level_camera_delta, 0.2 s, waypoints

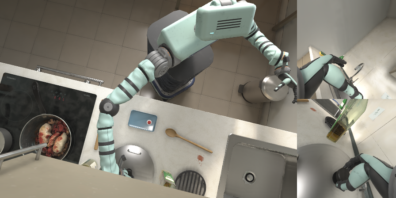R -110 989 -314, -1 100 0, 64 1 -77, 34, tips 12 13 104, 18 59 106, 4 60 105. L 649 830 97, -54 -16 -82, -84 7 54, 81, tips 13 10 103, 18 -89 104, 3 -89 105. Base. Camera 1046, 0 100 10, 100 0 0

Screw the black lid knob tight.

R499501499500547500484t502521496i499486496m500494498 L500500501500500500500 B500500500
